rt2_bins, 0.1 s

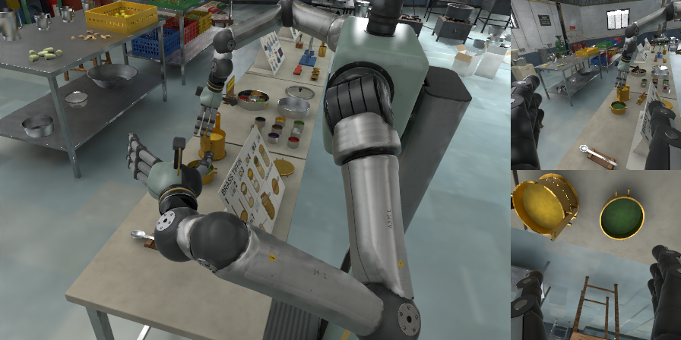R 568 -254 248, 30 -4 -95, -32 94 -14, 126, tips 0 -76 145, 23 74 147, 0 74 147, -23 74 146. L 404 331 498, 49 -87 -7, -86 -47 -18, 126, tips 0 76 145, 23 -74 147, 0 -74 147, -23 -74 147. Base. Camera 133 847 888, 15 -79 -59, -96 -25 9

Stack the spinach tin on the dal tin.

0 127 133 113 130 135 115 0 128 128 128 128 128 128 128 128 128 128 128 128 128 128 128 128 128 128 0 128 128 128 128 128 128 128 128 128 128 128 128 128 128 128
